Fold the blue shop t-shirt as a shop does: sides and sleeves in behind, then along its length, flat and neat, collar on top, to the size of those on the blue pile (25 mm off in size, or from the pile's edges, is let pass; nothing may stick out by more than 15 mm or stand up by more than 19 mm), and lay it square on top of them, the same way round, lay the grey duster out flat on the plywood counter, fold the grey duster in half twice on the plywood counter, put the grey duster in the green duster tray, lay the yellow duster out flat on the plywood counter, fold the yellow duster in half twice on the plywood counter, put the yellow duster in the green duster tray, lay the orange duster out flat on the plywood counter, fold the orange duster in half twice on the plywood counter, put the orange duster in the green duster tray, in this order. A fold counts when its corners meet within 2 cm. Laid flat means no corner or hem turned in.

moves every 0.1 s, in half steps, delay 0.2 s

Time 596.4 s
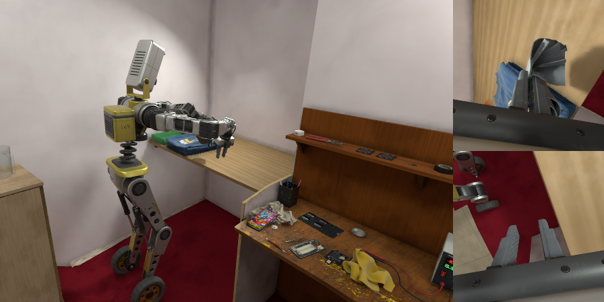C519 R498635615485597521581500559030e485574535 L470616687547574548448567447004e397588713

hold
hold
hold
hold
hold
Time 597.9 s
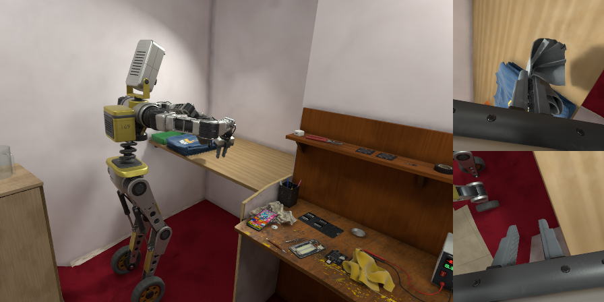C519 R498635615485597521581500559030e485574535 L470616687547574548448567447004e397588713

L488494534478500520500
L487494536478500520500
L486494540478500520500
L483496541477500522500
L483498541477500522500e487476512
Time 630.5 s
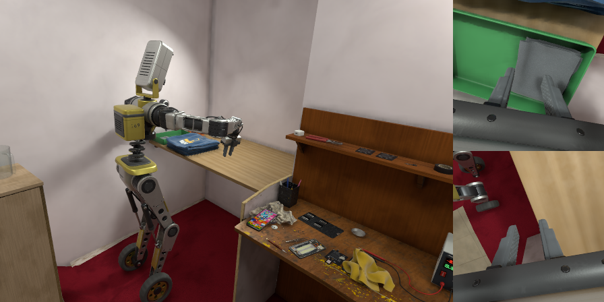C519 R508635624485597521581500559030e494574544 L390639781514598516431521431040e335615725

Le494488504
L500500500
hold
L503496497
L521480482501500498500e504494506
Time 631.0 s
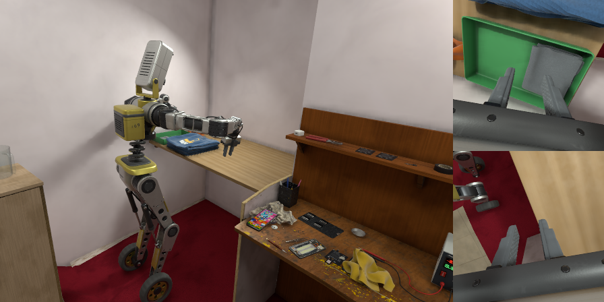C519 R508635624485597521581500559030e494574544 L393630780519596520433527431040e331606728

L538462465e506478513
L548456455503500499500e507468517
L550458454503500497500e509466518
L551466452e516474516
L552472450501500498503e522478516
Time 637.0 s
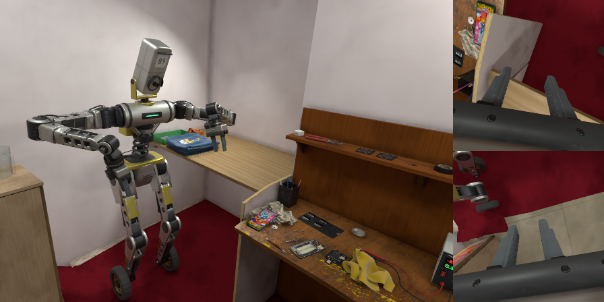C519 R405634493519597517566500425030e325574499 L498612574524595480426531560050e507584650

L499500496 B544498437
B548497431
B550497429
R498500499 B550497429
B547497433
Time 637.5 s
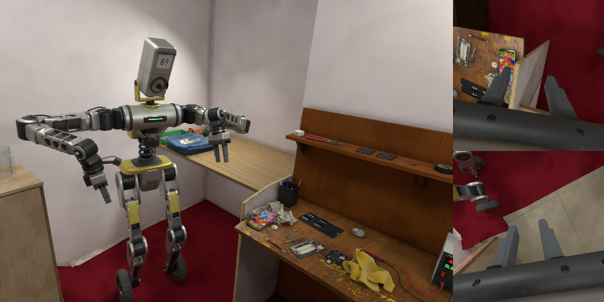C519 R392635475523597512548500412030e316574498 L501612532519595476441531575050e525584609

B542497440
B535498450
B526499463
R502500501 B516500477
B507500491
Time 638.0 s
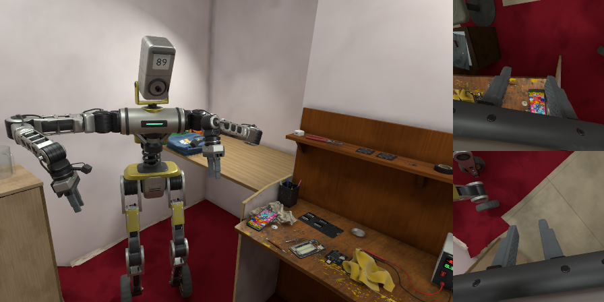C519 R374635459525597507527500404030e305574499 L494612491513595472459531586050e535584557

L501500504 B506500502
L501500503 B513500510
R503500499 B524500515
B534501519
B542501524
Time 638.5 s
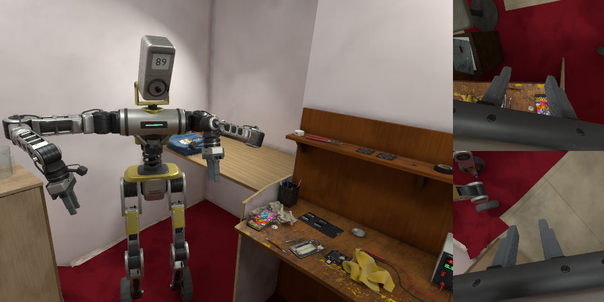C519 R375635454525597507526500403030e305574496 L495612485513595472460531586050e536584547

L502500501 B549501528
B556501532
B561502535
R503502497 L503502499 B565503538
R503500499 B567503540
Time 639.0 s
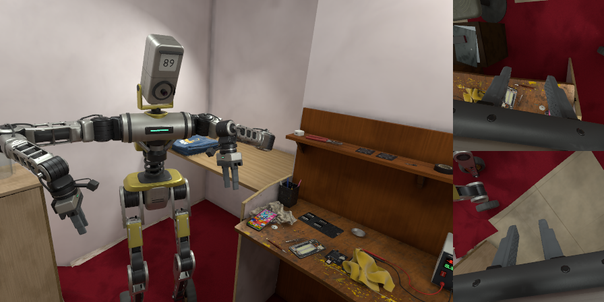C519 R398635426524597509536500407030e322574464 L513612469516595473451531582050e547584537

B568502540
B568502540
B567503539
B564503537
B559502535
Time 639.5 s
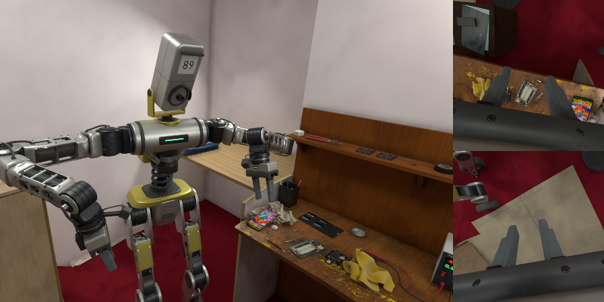C519 R435635391522597513550500413030e353574418 L542612452519595476440531573050e565584524

B553501532
B547501528
B540501523
B531501518
R497500501 L497498501 B522500513
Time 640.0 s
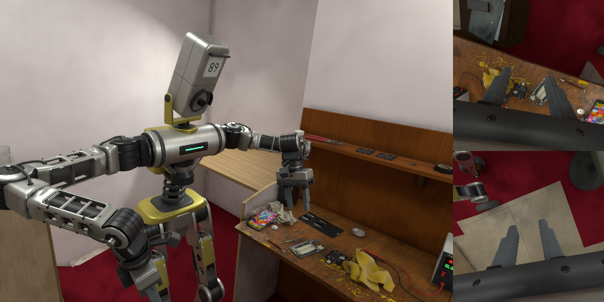C519 R468635368520597516560500420030e386574383 L567612441522595479431531566050e582584515

B512500507
hold
R497498501
hold
R500500500
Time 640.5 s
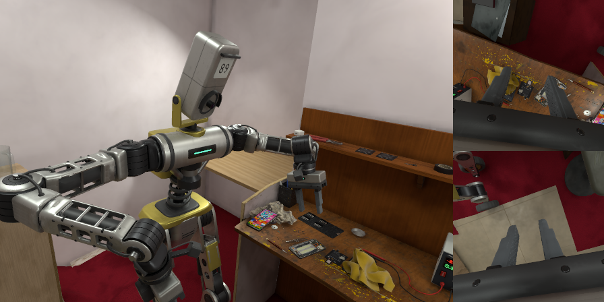C519 R477635362520597516562500422030e397574372 L574612438523595479429531563050e588584513

hold
hold
L535504504
L568510507
L579514511
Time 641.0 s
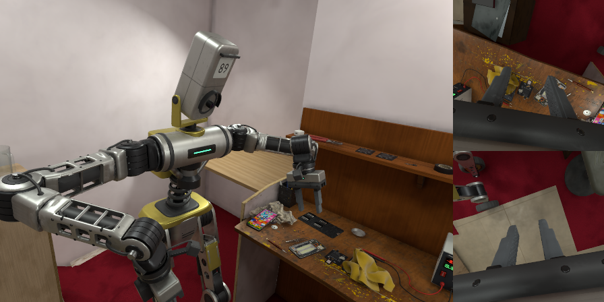C519 R477635363520597516562500422030e397574372 L575612439523595479429531563050e588584513

L575516510
L573516509
L569518508
L564520510
L562522511500500500497
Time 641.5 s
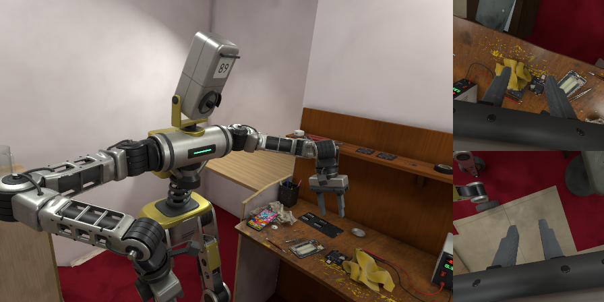C519 R477635362520597516562500422030e397574372 L596616441523595480429531563050e587585521

L560524511505496504500
L556526509507494509500
L552528508509494512500
L552530510511492512497
L550534509511492512500
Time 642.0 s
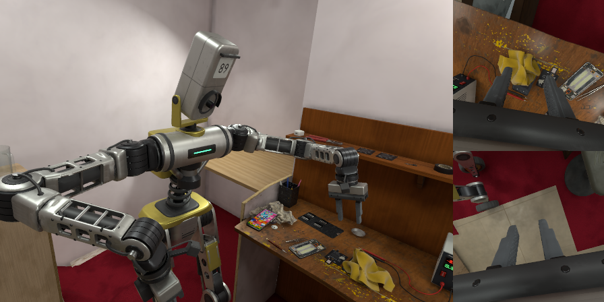C519 R477635362520597516562500422030e397574372 L612623443518597484426524562047e587586521

L546536508511494512500
L543538509511494512500
L543540509509492512496
L541542510509492512500
L535542510509494512500
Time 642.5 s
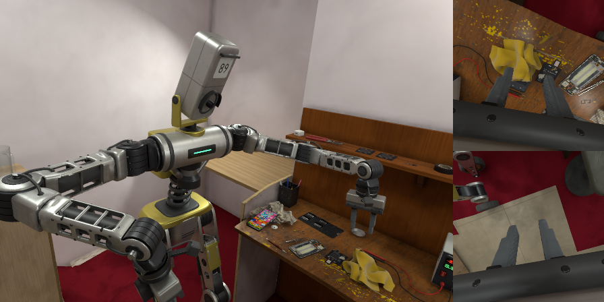C519 R477635362520597516562500422030e397574372 L625633445507600495420508559040e587588512

L519526507506496506500
L506508502
L502500501
hold
hold
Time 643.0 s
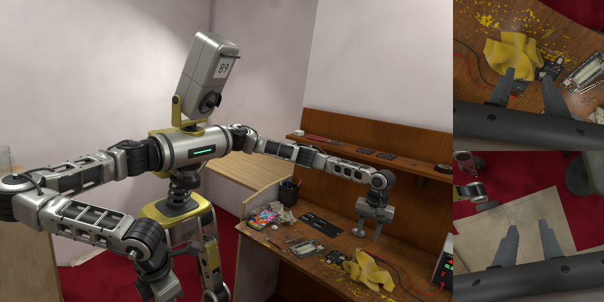C519 R477635362520597516562500422030e397574372 L631640447500600500417500556040e586589504

L508510507
L516518516
L520524522
L520522522
L519522519
L519522519
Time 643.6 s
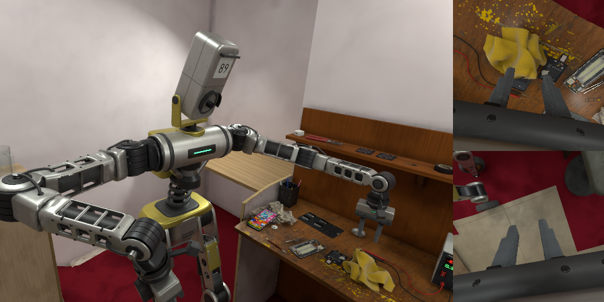C519 R477635362520597516562500422030e397574372 L634643450500600500417500556040e586590504

L519524519
L519524519
L519522519
L519520519
L511512512
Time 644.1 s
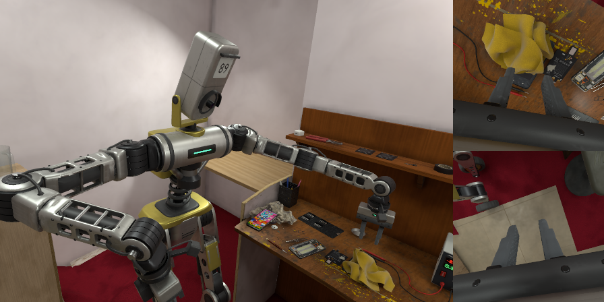C519 R477635362520597516562500422030e397574372 L639649455500600500417500556040e586591504

L503504503
hold
hold
L490510509500490500510
L481520517500482500520
L482526521500478500500
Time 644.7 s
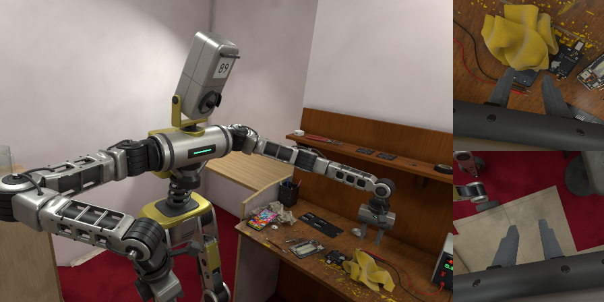C519 R477635362520597516562500422030e397574372 L641652458500600500417500556040e586592504

L483526517500478500510e499508532
L487528512500478500500e499506521
L493530508500480500500
L497530503499488502500
L497530501
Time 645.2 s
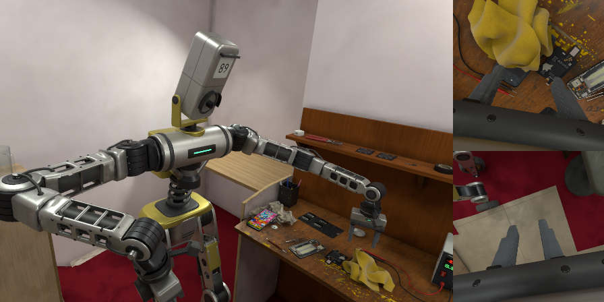C519 R477635362520597516562500422030e397574372 L637659462501600500408500539070e585595512

L500530500
L500532500
L500534500
L500532500
L500520500
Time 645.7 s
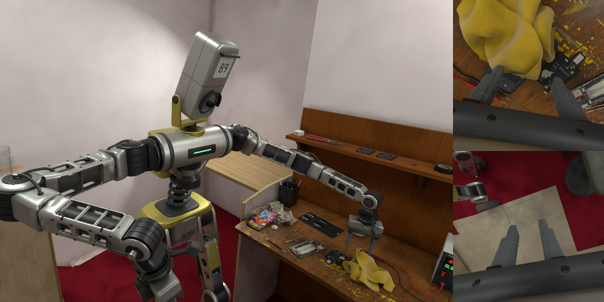C519 R477635362520597516562500422030e397574372 L637667463500600500406500534070e584599510

hold
hold
hold
L500500500
L500500500501502498495
L499496496500508500500
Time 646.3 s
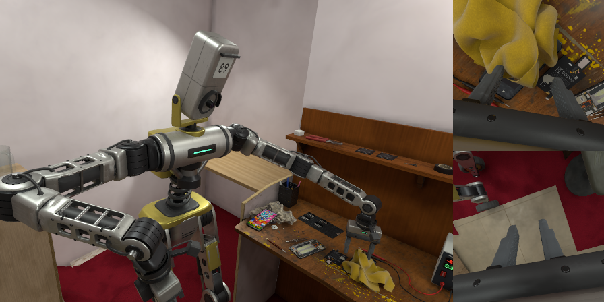C519 R477635362520597516562500422030e397574372 L637672463500600500406500534070e584600509

L496494492500516500490
L495492490500520500500
L496492492500522500495
L497492490500522500500
L495492490500520500495
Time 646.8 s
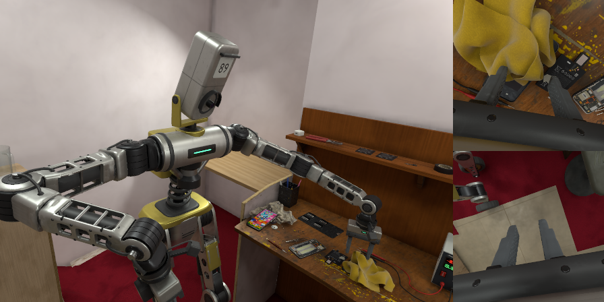C519 R477635362520597516562500422030e397574372 L636670461500600500411500545055e584600509

L495492490500520500500
L496492492500520500500
hold
hold
hold
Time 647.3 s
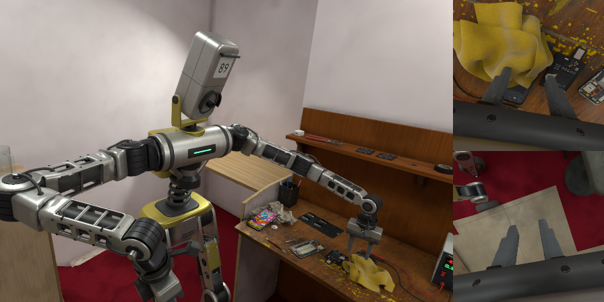C519 R477635362520597516562500422030e397574372 L635668459500600500421500561050e584599508

L496496501
L489492500
L487494502
L485500499
L486502497
L489504496
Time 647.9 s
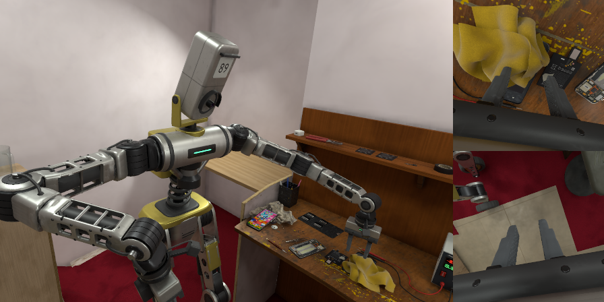C519 R477635362520597516562500422030e397574372 L633667459500600500421500561050e584599511

L494508498
L498512499
L500516500
L500520500
L500518500
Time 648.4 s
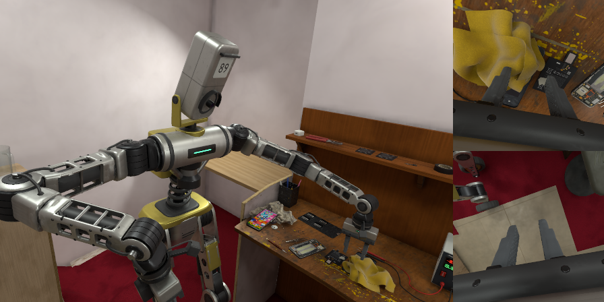C519 R477635362520597516562500422030e397574372 L631669458500600500421500561050e584600512

L500512500500502500491
L500506500
L501502498500500500491
L503500497
L506500496500500500491
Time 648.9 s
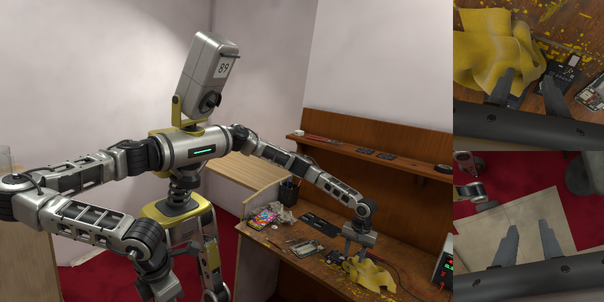C519 R477635362520597516562500422030e397574372 L631672458500600500421500562041e583602511

L506500496
L506498494500500500490
L507498492
L507498492
hold
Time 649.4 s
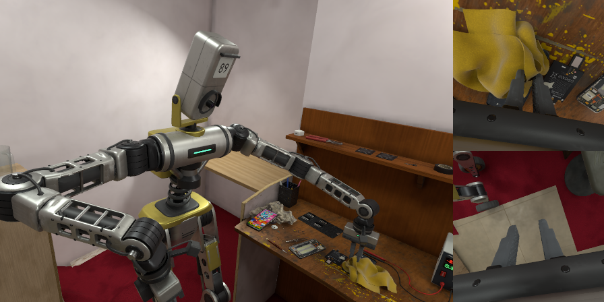C519 R477635362520597516562500422030e397574372 L632672457500600500421500562013e583602508

hold
hold
hold
L500502500500500500497
L502502501500500500497
L503500499500500500497
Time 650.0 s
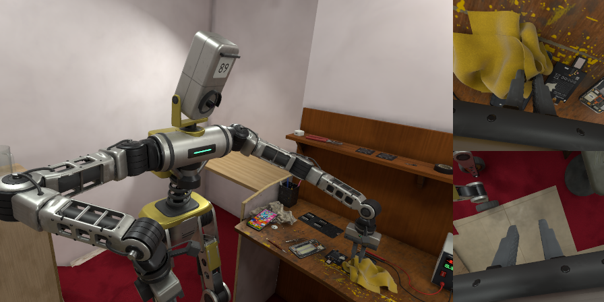C519 R477635362520597516562500422030e397574372 L633672456500600500421500562013e583601506

hold
L500500500500500500506
hold
hold
L500500500500500500497
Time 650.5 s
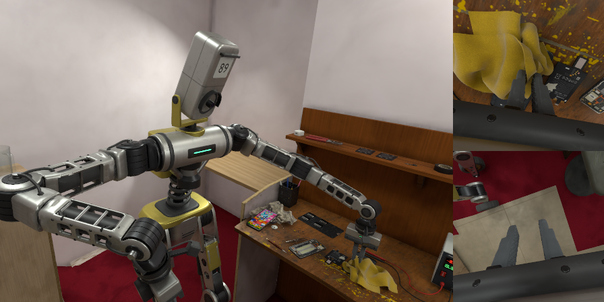C519 R477635362520597516562500422030e397574372 L633672456500600500421500562010e583601505

hold
hold
L500500500500500500505
hold
hold
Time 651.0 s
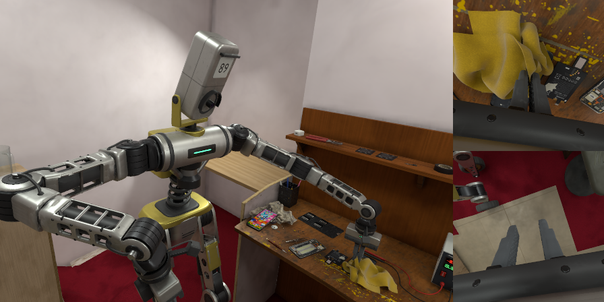C519 R477635362520597516562500422030e397574372 L633672456500600500421500562005e583601506

L502500501500500500497
hold
L503500499
hold
hold
L500502500500500500495
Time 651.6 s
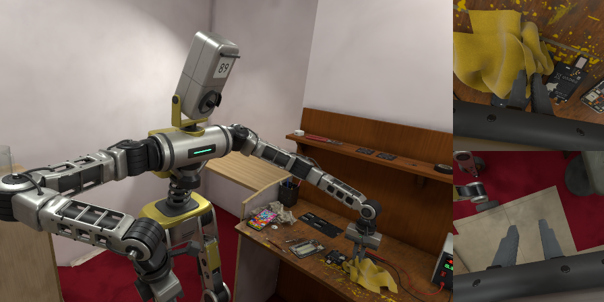C519 R477635362520597516562500422030e397574372 L633672456500600500421500562009e583601505

hold
hold
hold
L502488501
L502476501
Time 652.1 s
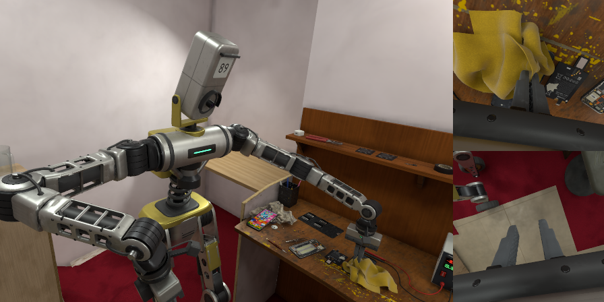C519 R477635362520597516562500422030e397574372 L634673456500600500421500562002e583601505

L502470501
L503468499
L503464497
L503464499e507478509
L503462499497500501500
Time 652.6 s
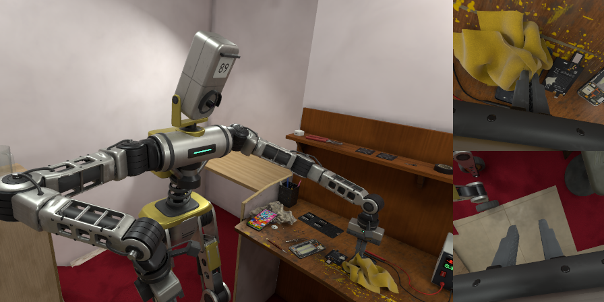C519 R477635362520597516562500422030e397574372 L634666456500600500421500562002e584599506

L503458499497500503500
L503454499496500505500
L504452499496500505500
L505448498495500502500
L505446498495500502500
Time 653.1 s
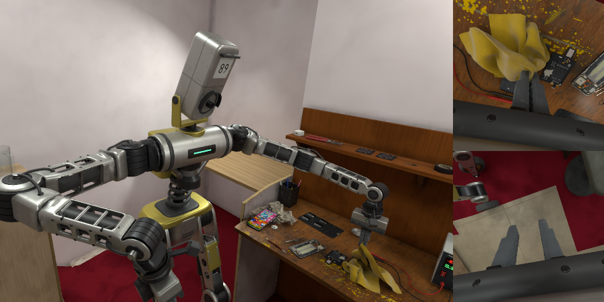C519 R477635362520597516562500422030e397574372 L635654456498600498421500562002e586594508

L505442498496500505500
L504440499496500505500
L505438498497500503500
L506440500495500502500
L503462499
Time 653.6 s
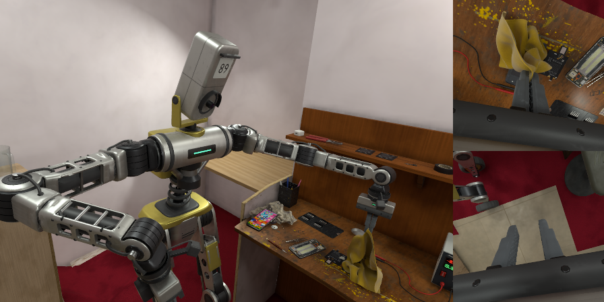C519 R477635362520597516562500422030e397574372 L636639455495600493421500562002e587588509

L502488501
hold
hold
hold
hold
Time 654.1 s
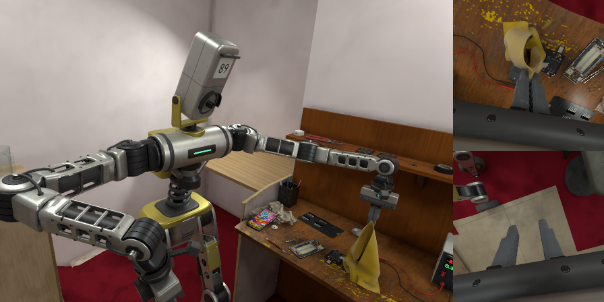C519 R477635362520597516562500422030e397574372 L637632455494599491421500562002e587585508

hold
hold
hold
hold
hold
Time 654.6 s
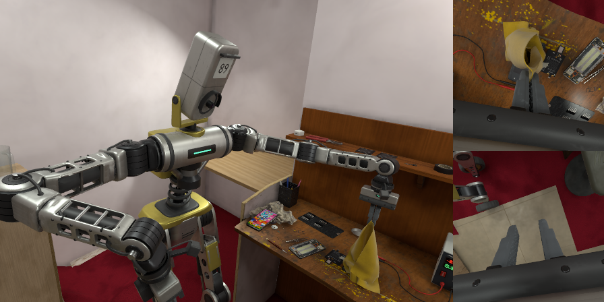C519 R477635362520597516562500422030e397574372 L637632455494599491421500562002e587585508

hold
hold
L500464500497500501500
L498428499497500503500
L496412499494500504500
L496416499494500504500
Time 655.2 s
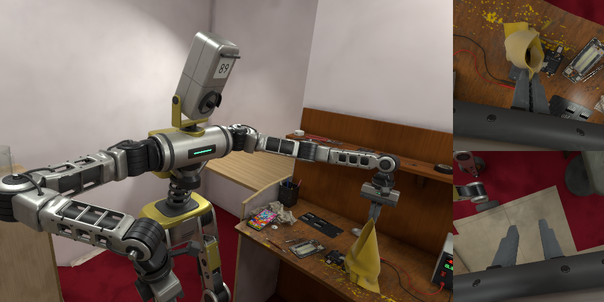C519 R477635362520597516562500422030e397574372 L637627455493599490421501562002e588584508

L496420501494500504500
L496422501496500505500
L494424498496500505500
L492426497494500504500
L492428499494500504500
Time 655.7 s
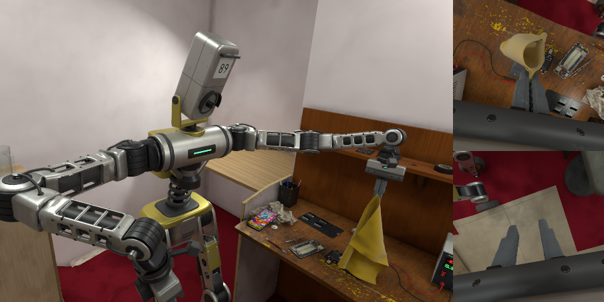C519 R477635363520597516562500422030e397574372 L636604455489598486421500562002e588574506

L490430499494500504500e494454487
L486430497494500504500e493450489
L482432496494500504500e490450492
L479436495496500505500e487450495
L477436494494500504500e487448500
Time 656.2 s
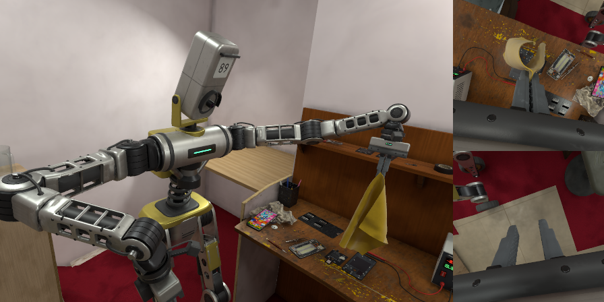C519 R477635362520597516562500422030e397574372 L633585454485597480421500562002e586562502

L475436493494500504500e484448498
L476442496494500504500e483454500
L484464497e489472500
Le496490501
hold
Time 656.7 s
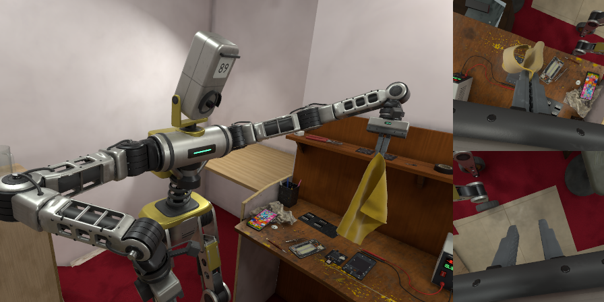C519 R477635362520597516562500422030e397574372 L627568453481595476421500562002e582549501

hold
hold
hold
hold
hold
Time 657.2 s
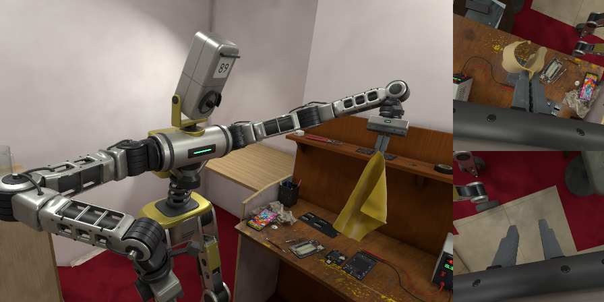C519 R477635362520597516562500422030e397574372 L626568453481595475421500562002e582547501

hold
hold
hold
hold
hold
